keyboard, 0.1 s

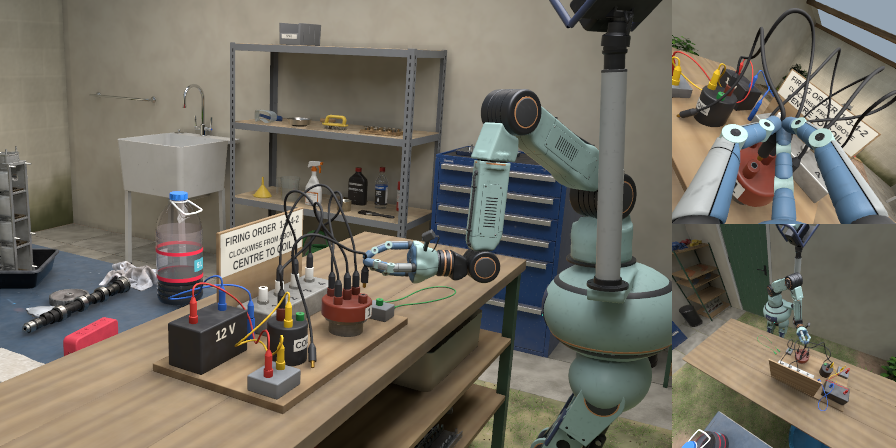R 93 457 1548, -100 -3 -8, -8 -6 99, 0, tips 0 -12 148, 6 2 149, -3 2 148. Base. Camera 1491, 1 24 97, 100 -3 0

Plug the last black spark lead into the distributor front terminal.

> f2 w1 k1 z24
